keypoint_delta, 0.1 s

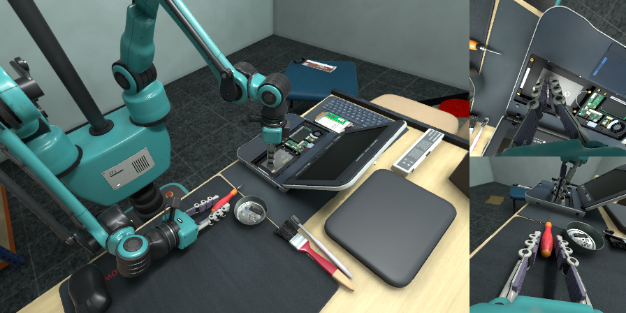R -114 596 393, 62 38 69, 74 0 -67, 30. L 50 588 544, -4 100 1, 18 0 98, 4. Camera 620, -8 71 70, 99 11 0

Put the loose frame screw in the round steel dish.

R500500500 L501492500498501495499501504
